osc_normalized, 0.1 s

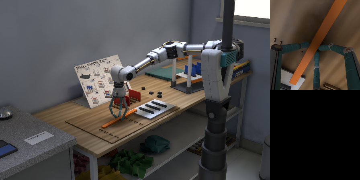R 559 184 27, 0 0 -100, 100 -5 0, 23, tips 0 -24 199, 9 12 197, -9 12 197. Base. Camera -753 1614 945, 60 -72 -36, -77 -64 0

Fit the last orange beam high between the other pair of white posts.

[0.000, 0.000, 0.000, 0.000, 0.000, 0.000, 0.70, 0.000, 0.009, 0.000, 0.000, 0.000, 0.000, 0.000, 0.000, 0.000, 0.000, 0.000, 0.000]
